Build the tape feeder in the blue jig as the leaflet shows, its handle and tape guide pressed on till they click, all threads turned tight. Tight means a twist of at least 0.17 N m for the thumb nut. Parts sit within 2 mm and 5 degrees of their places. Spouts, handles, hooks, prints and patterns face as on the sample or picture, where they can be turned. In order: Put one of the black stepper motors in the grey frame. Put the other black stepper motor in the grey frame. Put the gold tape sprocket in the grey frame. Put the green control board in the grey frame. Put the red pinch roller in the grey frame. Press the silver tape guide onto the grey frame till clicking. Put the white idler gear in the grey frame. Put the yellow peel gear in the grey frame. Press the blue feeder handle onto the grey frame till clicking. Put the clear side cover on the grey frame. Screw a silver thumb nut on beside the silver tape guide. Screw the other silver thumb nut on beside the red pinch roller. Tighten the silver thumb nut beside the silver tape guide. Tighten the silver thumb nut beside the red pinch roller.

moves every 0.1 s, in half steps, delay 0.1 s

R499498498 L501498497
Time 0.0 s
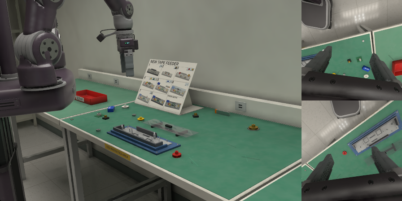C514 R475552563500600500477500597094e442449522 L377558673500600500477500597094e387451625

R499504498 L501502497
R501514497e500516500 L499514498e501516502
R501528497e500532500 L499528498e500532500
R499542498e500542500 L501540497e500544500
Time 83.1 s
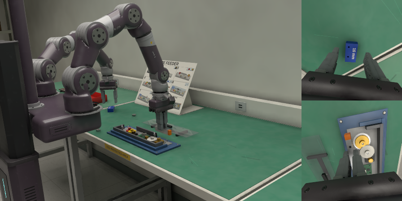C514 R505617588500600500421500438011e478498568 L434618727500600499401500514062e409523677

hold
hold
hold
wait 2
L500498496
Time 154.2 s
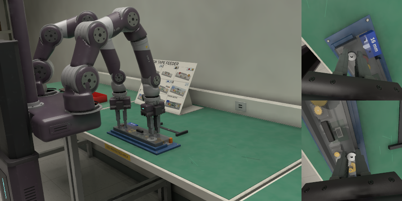C514 R497622593500600500583500556021e476501574 L459622626500600501600500502021e432501621

hold
hold
L499498498500518500500
L499498498500536500500
L499498498500548500500
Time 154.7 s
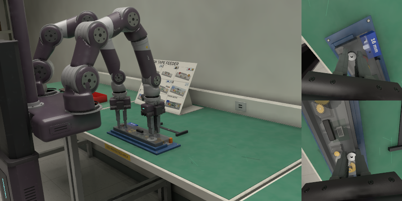C514 R497622593499600500581501558020e476501574 L459622626500600501600500500020e432501620

L499498498500548500500
L499498498500538500500
L497498499500526500500
R499498498500500500500 L499498498500498500500
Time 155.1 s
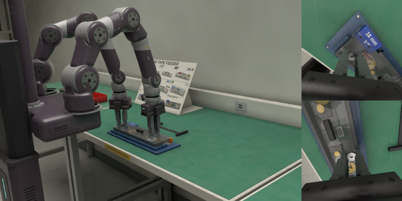C514 R497622593499600500581501558020e476501574 L460622626500600501596500471021e432501620

hold
hold
hold
hold
R499498498500500500514 L500498500500500500514
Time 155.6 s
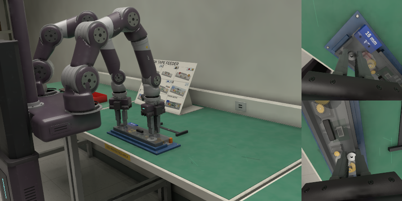C514 R497622593499600500581501559020e476501574 L459622626500600501596500471021e432501620

hold
L497500499
hold
hold
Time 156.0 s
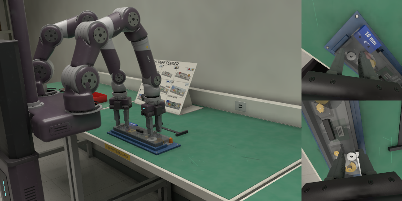C514 R497622593499600500581501558034e476501574 L460622626500600501596501471035e432501621

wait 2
R498492501 L497490499
R497482499500500500526 L497480499500500500526
R507472486500492500500 L490470511500490500500
R523464470501480497500 L478464528499474498500
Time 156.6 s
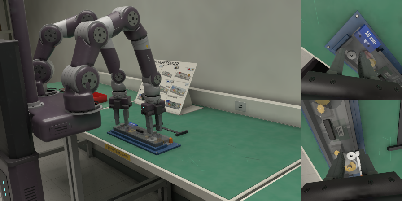C514 R497621593499600500581501559052e475500573 L459620626500600501596501471036e431499620

R538466452501464497500 L461462544499454498500
R549470438500450500500 L451466557500438500500
R554474431500444500500 L446468564500430500500
R557476428499442498500 L445470567500426500500
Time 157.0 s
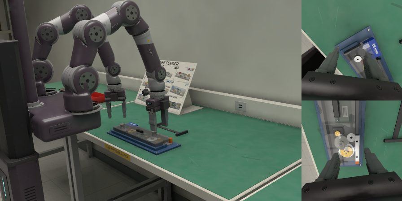C514 R504614584500600501565500576060e477495565 L453613634501600500600499500061e423493625

R555476429499440498500 L449472561501424502500
R555476429497440499500 L454476554501426502500
R551478433499442498500 L464480541501438502500
R544480443499442498500 L475486527501456502500
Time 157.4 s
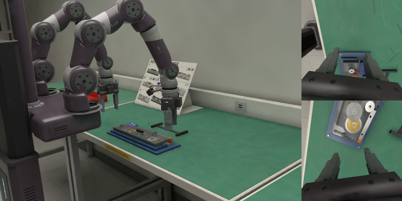C514 R516609569500600501527499596060e481493554 L443607647501600500586499552061e414488632

R535484456497450499500 L487492515501476502500
R523490470497464499500 L494498505
R512494483499482498500
R504496494500494500500
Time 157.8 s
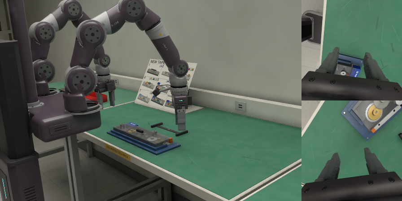C514 R523606560500600500495500600060e483493549 L440605651501600500573500568061e411487633

hold
hold
hold
hold
hold
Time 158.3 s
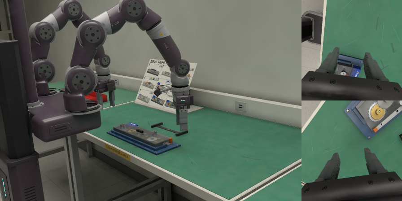C514 R524606559500600500490500600060e484493548 L440605651500600500573500568061e411487633

R496498500
hold
R496498502
hold
hold
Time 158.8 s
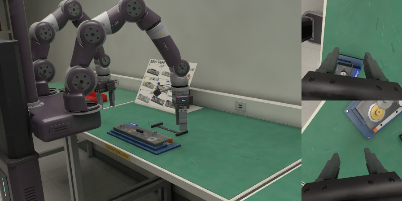C514 R523606559500600500490500600060e483493548 L440605651500600500573500568061e411487633

hold
hold
hold
hold
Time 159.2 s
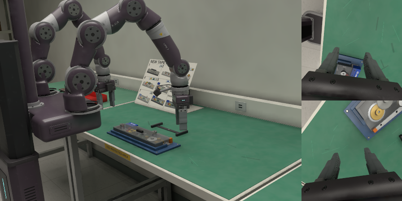C514 R523606559500600500490500600060e483493548 L440605651500600500573500568061e411487633

hold
hold
hold
